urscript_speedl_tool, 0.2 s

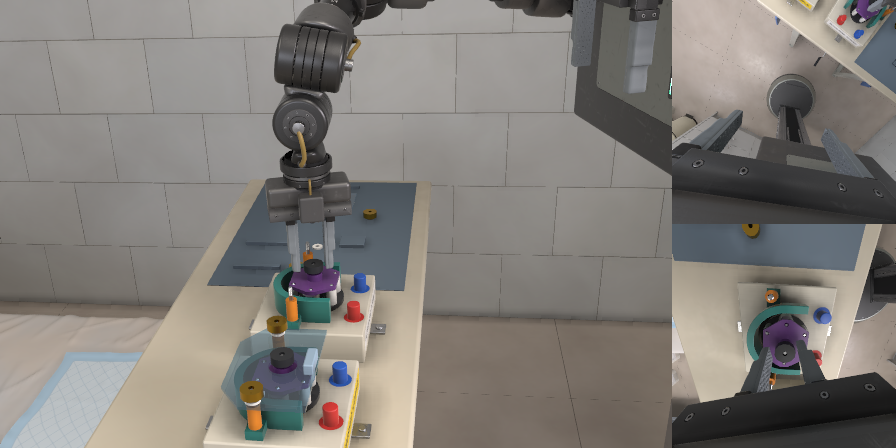R -56 514 997, 0 100 0, 99 0 14, 35. L 283 221 853, 0 100 0, -18 0 98, 110. Base. Camera 623, -2 42 91, 100 4 0

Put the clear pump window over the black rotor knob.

speedl(in_tool([0.051, 0.006, -0.050, 0.00, 0.00, -0.28]), a=5) # right
rq_move(148) # right
speedl(in_tool([0.000, 0.000, 0.000, 0.00, 0.00, 0.00]), a=5) # left
rq_move(0) # left
set_base([0.000, 0.000, 0.00])
